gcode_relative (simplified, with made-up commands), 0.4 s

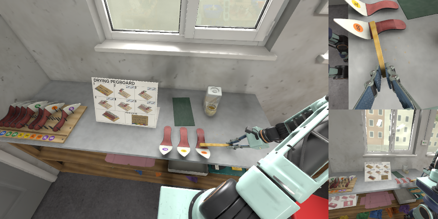R 393 -204 38, 13 50 -85, 98 5 18, 13. Base. Head 6 49. Camera -2 142 762, 66 7 -75, 10 -99 0

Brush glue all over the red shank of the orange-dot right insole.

G91 G1 X-0.5 Y32.3 Z-1.3 A-0.2 B0.0 C0.0 S9.3
